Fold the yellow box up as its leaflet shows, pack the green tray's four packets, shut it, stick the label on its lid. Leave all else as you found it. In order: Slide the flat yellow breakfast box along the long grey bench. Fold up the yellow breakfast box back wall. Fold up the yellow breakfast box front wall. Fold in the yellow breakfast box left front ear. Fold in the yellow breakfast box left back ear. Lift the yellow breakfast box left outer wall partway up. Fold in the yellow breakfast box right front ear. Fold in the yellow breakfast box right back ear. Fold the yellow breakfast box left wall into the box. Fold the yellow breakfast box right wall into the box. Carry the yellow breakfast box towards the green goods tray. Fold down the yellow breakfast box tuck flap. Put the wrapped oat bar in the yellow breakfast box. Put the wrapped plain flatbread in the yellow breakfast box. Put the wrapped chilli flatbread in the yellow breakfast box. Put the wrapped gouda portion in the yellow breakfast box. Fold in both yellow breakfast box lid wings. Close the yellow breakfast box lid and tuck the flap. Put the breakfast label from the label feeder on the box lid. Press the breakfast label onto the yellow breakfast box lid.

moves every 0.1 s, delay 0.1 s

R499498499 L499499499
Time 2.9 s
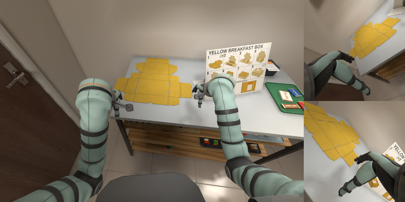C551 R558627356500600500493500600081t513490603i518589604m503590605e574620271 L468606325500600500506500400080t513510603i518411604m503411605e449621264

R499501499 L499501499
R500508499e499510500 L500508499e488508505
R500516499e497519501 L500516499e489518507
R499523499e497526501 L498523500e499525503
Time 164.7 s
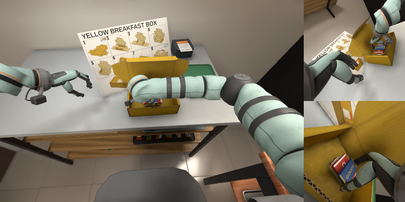C555 R502624344534594503491500600070t513499605i517581606m503583605e564574310 L439593327527596509450522416028t513481605i518440605m503440605e380513258

R501474499t500510500i500492499m500488500
R501472498t500511500i500492499m500488500
R502472498t500511500i501491500m500488500
R505474493500497499500t500504500i501488500m500495500
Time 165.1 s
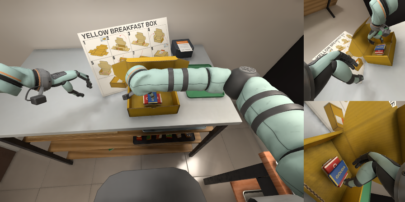C555 R502614344534594503491500600044t513513605i517570605m503568605e564569312 L439593327527596509450522416028t513481605i518440605m503440605e380513258

R510475487500493498500t500503500i500495500m500495500
R517468482501486495500t500503500i500494500m500496500
R523459478501479493500t500503499i500498499m500498499
R524456479502475491500t500501500i500498500m500498500
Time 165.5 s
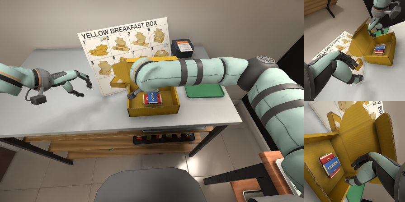C555 R507601338537592510475500597031t513517605i518561606m503561605e570561313 L439593327527596509450522416028t513481605i518440605m503440605e380513258

R524458483503473489500t500501500i500499500e532486493
R522462487503472488500
R521466491503471488500
R520470495503471489500
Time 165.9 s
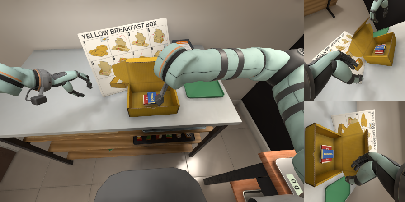C555 R517584333543585531438502579028t513519605i518560605m503560605e584554310 L439594327527596509450522416028t513481605i518440605m503440605e380513258

R520472497503472490500
R520474499504472491500e530507483
R520476500504471492500e531512480
R520479502503470494500
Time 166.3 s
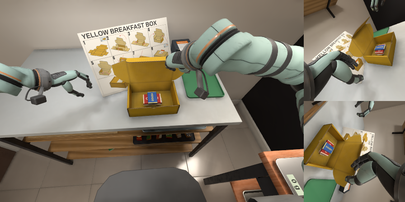C555 R525572332536577553411510545028t513519605i518560605m503560605e598554303 L439593327527596509450522416028t513481605i518440605m503440605e380512258

R520480505503470496500
R521484508503470498500
R521487510503470500500e520523477
R521491512503470503500e512527481
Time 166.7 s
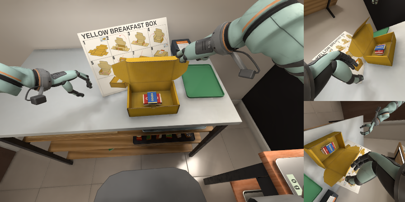C555 R534564336507573568401512496028t513519605i518560605m503560605e613563290 L439593327527596509450522416028t513481605i518440605m503440605e380513258

R521495514503470505500e506527485
R521500516504470506500e499527491
R521506518504470507500e493526497
R520516521504471507500
